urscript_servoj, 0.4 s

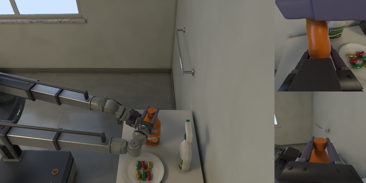R joints 6 209 209 90 -77 90, 941 -30 241, 32 95 0, 95 -32 0, 39. L joints -15 144 162 -13 -31 15, 936 -47 122, 86 -12 -50, -14 -99 0, 59. Torso joints 552. Camera 935 -823 1065, -6 75 -66, 100 5 -3
servoj([0.1045, 0.209, 0.209, 1.5750, -1.3509, 1.5716]) # right
rq_move(132) # right
servoj([-0.2704, 0.144, 0.162, -0.2313, -0.5347, 0.2655]) # left
rq_move(67) # left
set_torso([0.552])

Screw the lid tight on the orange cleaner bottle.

servoj([0.0767, 0.181, 0.181, 1.5748, -1.0493, 1.5717]) # right
rq_move(157) # right
servoj([-0.2708, 0.144, 0.162, -0.2319, -0.5376, 0.2670]) # left
rq_move(97) # left
